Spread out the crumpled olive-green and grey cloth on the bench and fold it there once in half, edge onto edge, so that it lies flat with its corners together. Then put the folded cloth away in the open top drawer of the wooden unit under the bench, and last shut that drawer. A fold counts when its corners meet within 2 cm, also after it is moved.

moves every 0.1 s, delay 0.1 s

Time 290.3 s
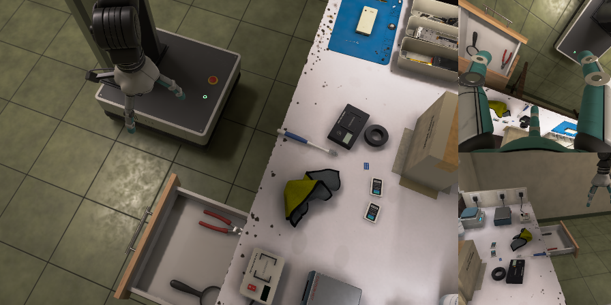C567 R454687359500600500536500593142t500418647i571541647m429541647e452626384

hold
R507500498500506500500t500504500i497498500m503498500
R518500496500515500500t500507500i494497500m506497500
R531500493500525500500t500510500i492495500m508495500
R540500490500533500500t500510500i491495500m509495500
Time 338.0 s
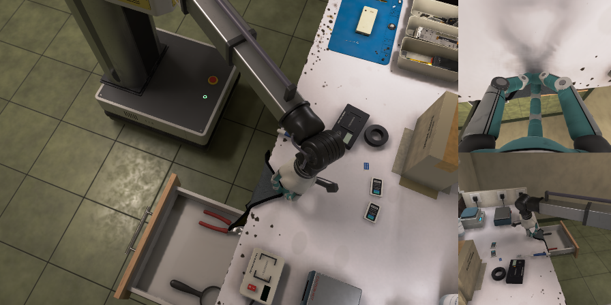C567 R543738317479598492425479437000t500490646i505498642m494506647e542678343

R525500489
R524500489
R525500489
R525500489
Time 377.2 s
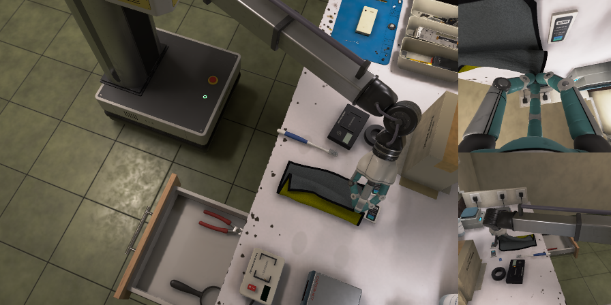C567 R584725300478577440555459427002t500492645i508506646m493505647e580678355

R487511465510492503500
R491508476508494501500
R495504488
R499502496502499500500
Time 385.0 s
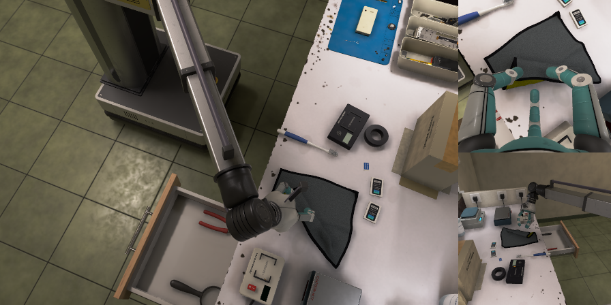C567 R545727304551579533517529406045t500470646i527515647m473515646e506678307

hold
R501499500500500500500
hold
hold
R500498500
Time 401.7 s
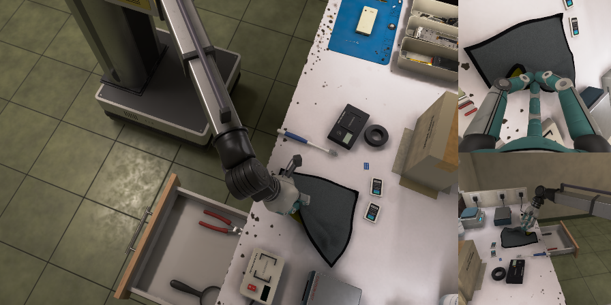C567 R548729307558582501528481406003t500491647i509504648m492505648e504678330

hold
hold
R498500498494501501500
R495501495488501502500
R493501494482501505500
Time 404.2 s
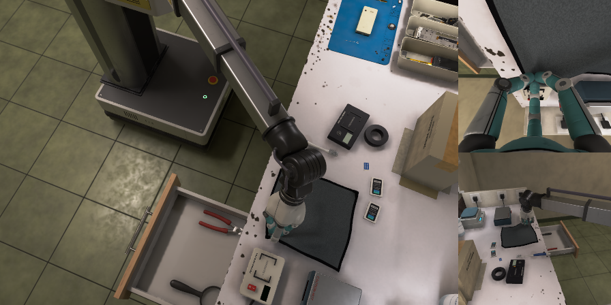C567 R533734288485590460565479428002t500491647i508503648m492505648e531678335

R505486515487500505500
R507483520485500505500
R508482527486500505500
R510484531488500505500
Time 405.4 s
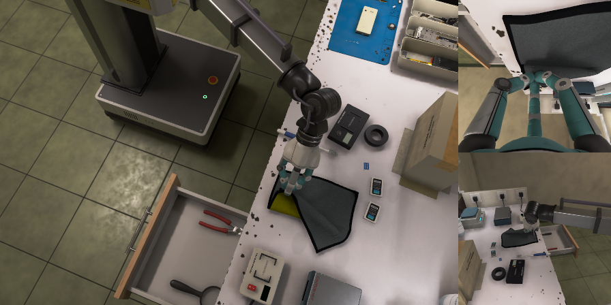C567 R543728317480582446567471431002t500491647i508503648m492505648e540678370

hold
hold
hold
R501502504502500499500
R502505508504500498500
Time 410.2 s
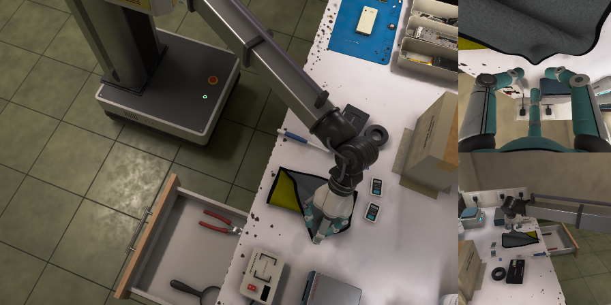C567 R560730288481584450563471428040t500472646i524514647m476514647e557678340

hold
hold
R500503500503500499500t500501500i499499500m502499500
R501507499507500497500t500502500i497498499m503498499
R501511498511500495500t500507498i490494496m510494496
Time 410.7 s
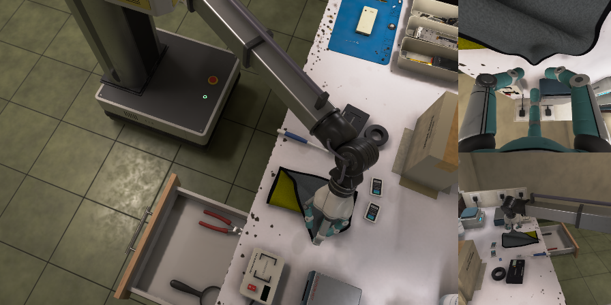C567 R560731289482586452562472427039t500472646i524514647m476514647e556678338

R500513498514500495500t500501500i499500500m501499500
R499512498515500494500
R500511498515500494500t500498501
R501509498515500494500i502501501
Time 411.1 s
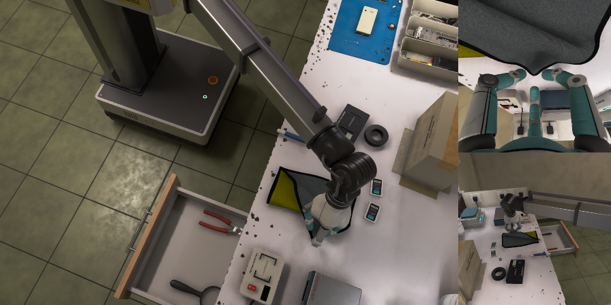C567 R560736288488594467561481423032t500475646i520512646m480512646e554678330

R500508498515500495500
R500506498515500495500
R500504499514500494500
R501503498512500495500
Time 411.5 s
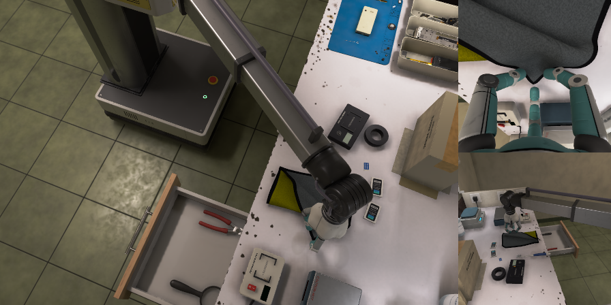C567 R560739288495599487560493420034t500475646i522513646m478512647e551678318

R501502499509500497500
Rt500498501
R500501500i503500501
Ri504500501
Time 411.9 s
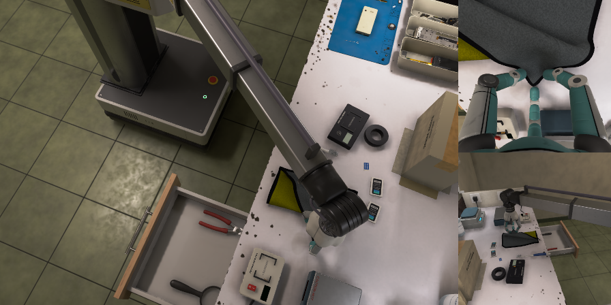C567 R561739288500600500560500420033t500475646i520513646m478512647e549678310

Rt500497502
hold
Rt500501501i499498501m503498500
Rt500504500i498498501m505497500
Rt500505500i497498501
Rt500505500i497498500m505497500
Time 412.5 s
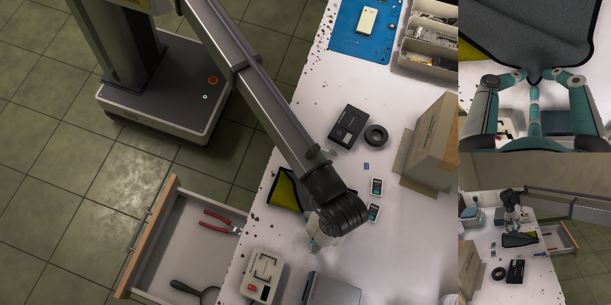C567 R561739288500600501560501420028t500478646i519512646m481511647e549678310

Rt500504501i497498501m505497500
R500501499t500504501i497498501m505497500
Rt500504501i497498501m505497500
Rt500505500i496497500m505497500
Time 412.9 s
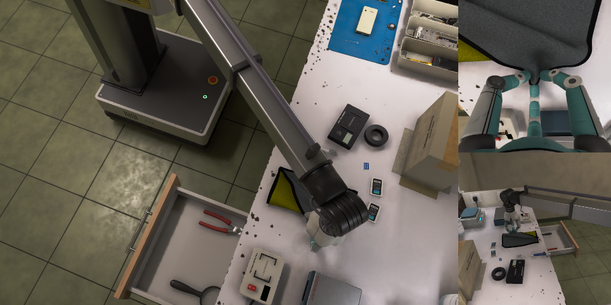C567 R561739288500600501560500420017t500484647i515509646m487508647e549678310

Rt500505500i496497500m505497500
Rt500505500i496497500m505497499
Rt500499500i496498500m506497499
Rt500499500i496497500m506496499
Ri500499500m506496499
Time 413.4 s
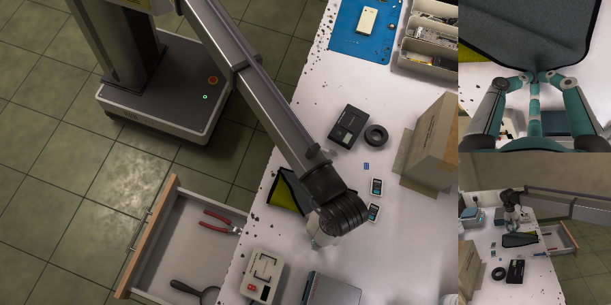C567 R561739288500600501560501420008t500488647i511507647m491505648e549678310

Rt500501500i499499500m504498498
Rt500512494i486492491m516491489
Rt500521488i474486482m528484478
Rt500527482i468482472m534480468
Rt500526483i468482473
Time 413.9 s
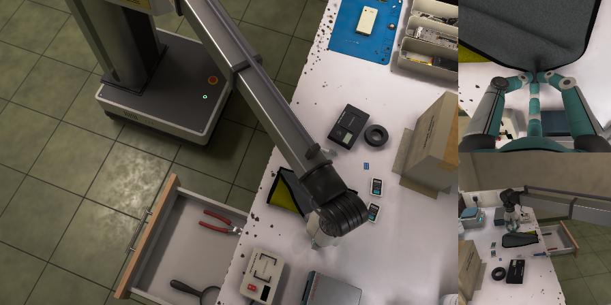C567 R561739288500600500560500420004t500490645i509505646m493504647e549678310

Rm533481469
Ri469482474
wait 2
R501501500496500501500
R501500501491500503500
R502498503486500505500
R503496504484500506500
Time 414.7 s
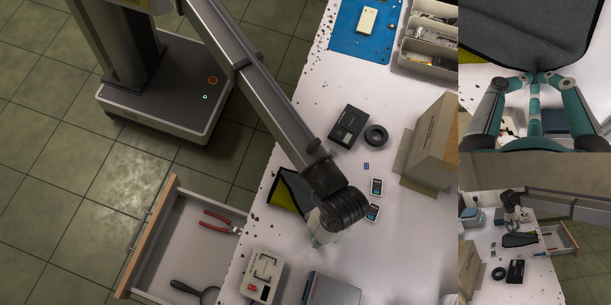C567 R561739288498600493560496420003t500490645i509505646m493504647e550678313

R503493504482501507500
R502490504482500507500
R503488505482500507500
R504486506483499507500
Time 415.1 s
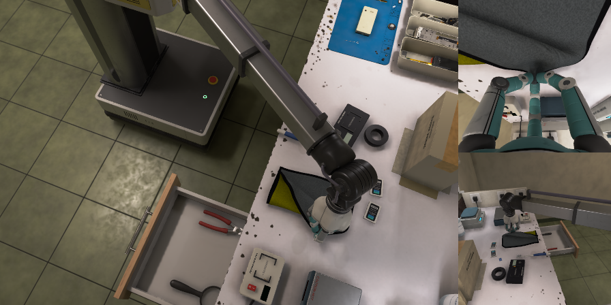C567 R562736289489595470561483422003t500490645i509505646m494504647e554678327

R507484509483497508500
R510482512484495509500
R516480516484493510500
R521479519486492511500
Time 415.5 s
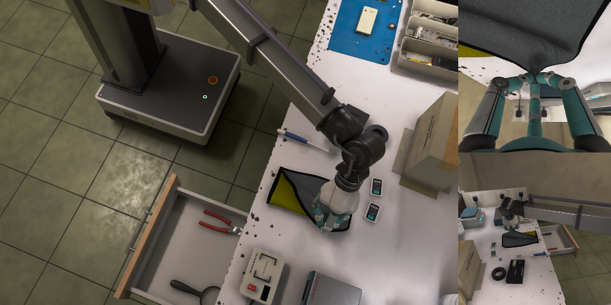C567 R565728293480582446568472432003t500490645i509506646m494504647e562678347

R526484522491492510500
R528492523497492509500
R528502523504492506500
R526508522508493503500
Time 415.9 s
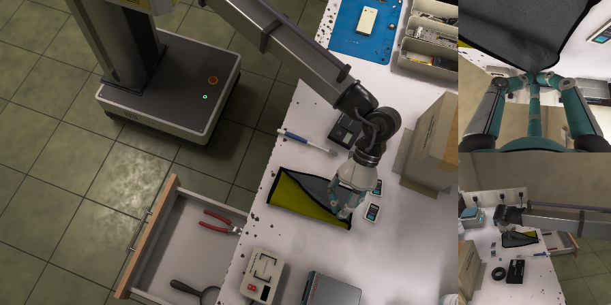C567 R576725303477576439579477443003t500490645i509506646m493504647e573678359

R521511517510494501500
R514510511509496500500
R507506506
hold
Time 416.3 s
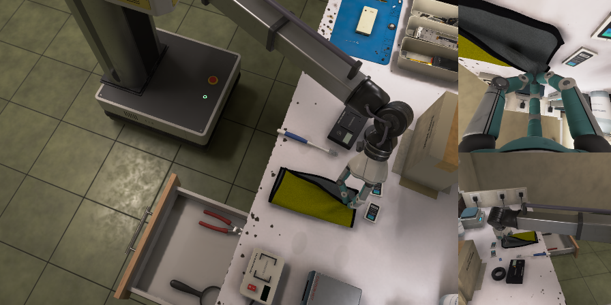C567 R582728308480582446582484445003t500490645i509506646m493504647e577678360

hold
hold
hold
R502504503503500499500
R504508507507499498500
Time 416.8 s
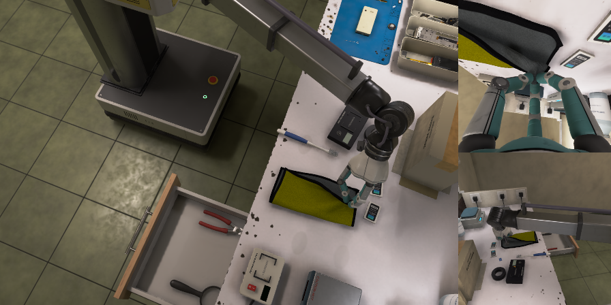C567 R583729308480582446582484445003t500490645i509506646m493504647e578678360

R506511509510499496500
R506512510511500496500
R505510508509500496500
R504507506507500497500
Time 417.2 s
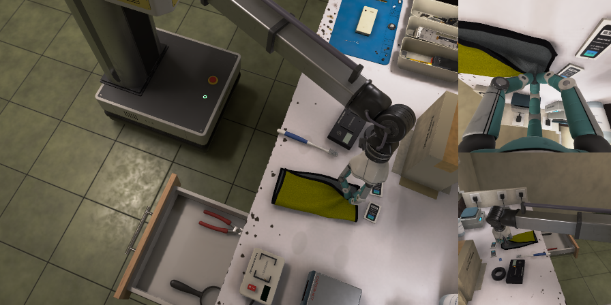C567 R585733312484589458582488444003t500490645i509506646m493504647e578678357

hold
hold
hold
R500498500499499500500
R500497501497498500500
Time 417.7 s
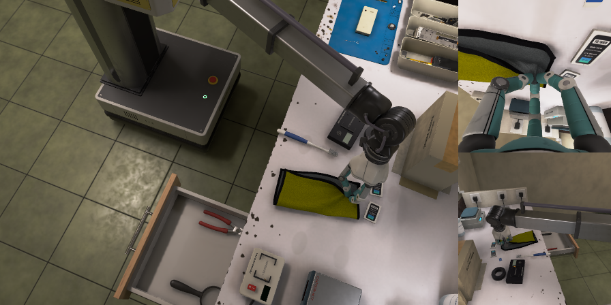C567 R586734314486591462581488443003t500490645i509506646m493504647e577678356

R500495502494497500500
R500494503493496500500
R502494505493496500500
R503495507495495500500
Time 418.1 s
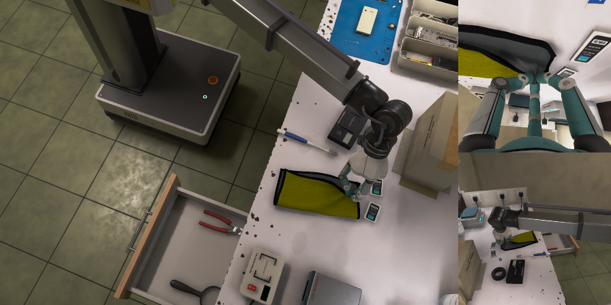C567 R586732314488588454584484448003t500490645i509506646m493504647e576678360

R504497508498496501500
R503499507500496502500
R503500504501498501500
R501500502
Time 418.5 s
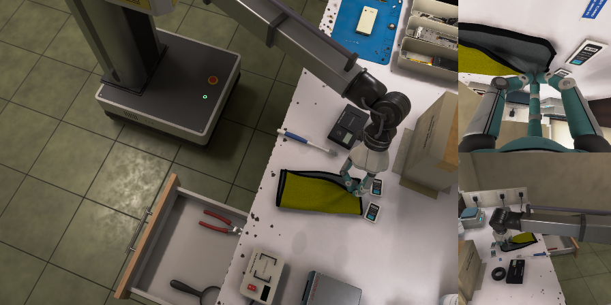C567 R587731317490586451587484453003t500490645i508506646m493504647e576678365

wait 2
Rt500521487i474484478m529483474
Rt500506495i490493491m512493489
Rt500487500i510505499m489506498
Rt500480501i517509501m481510499
Rt500479502i519510502m479512500
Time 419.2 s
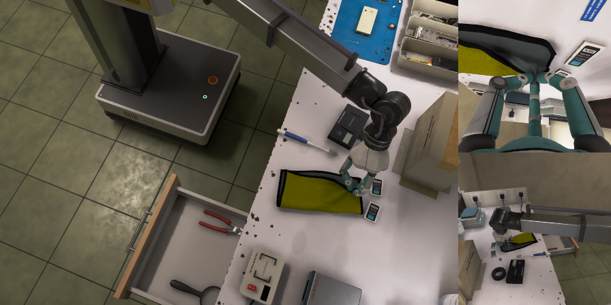C567 R588732317490587451587484453007t500487644i510506644m491505645e576678365

Rt500489501i512507502m487508501
Rt500498501i504503501m495503501
Rm500500501
R500496502497500501500i499500500
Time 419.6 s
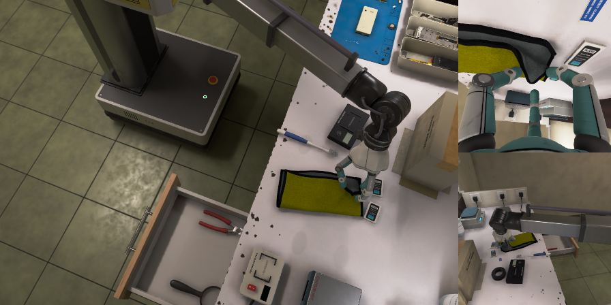C567 R588732317490587451587484453047t500468646i527516646m473515646e576678365

R501491504492500502500t500501500
R502485506488500503500
R502482506486500503500
R502485506489500502500
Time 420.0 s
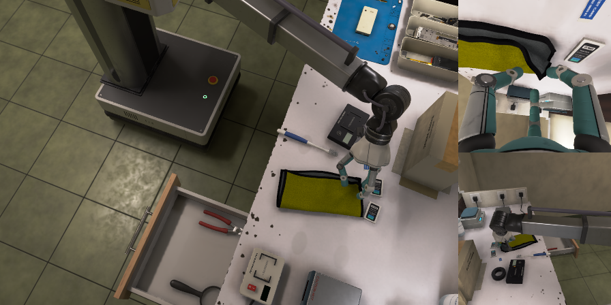C567 R588728318488581443587482455045t500470647i526516647m474515647e577678371

R501492503494500501500
hold
hold
hold
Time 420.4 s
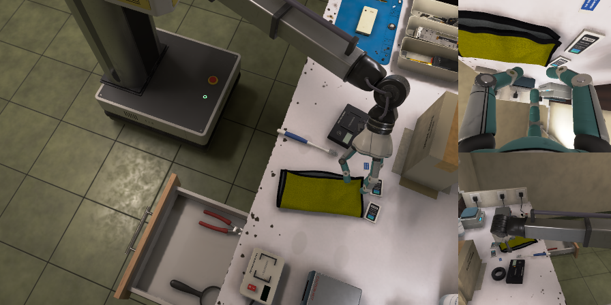C567 R588724319486575435588479457045t500470647i526516647m474515647e578678376

R500501499501492499500
R500503498502483498500
R498503497503474498500
R498503496503468498500
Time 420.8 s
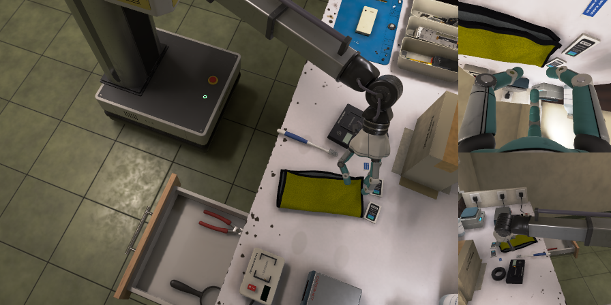C567 R589725319497576435593478470045t500470647i526516647m474515647e574678376

R498503496503465497500
R498503495504464497500
R499503494504464498500
R500503494504463499500
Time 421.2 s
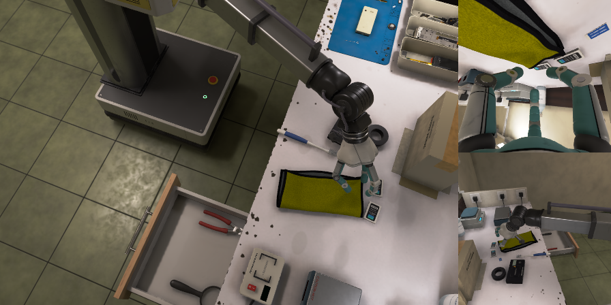C567 R589727317529579445596475515045t500470647i526516647m474515647e557678371

R500503494504463500500
R501503494504463500500
R501502494504463500500
R501502494503464501500
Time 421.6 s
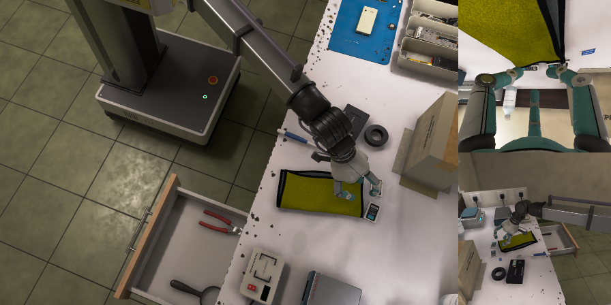C567 R589728316551581470577473558045t500470647i526516647m474515647e545678357

R501501495502471501500
R501501497502479501500
R500504499502489504500
R500509499502496508500
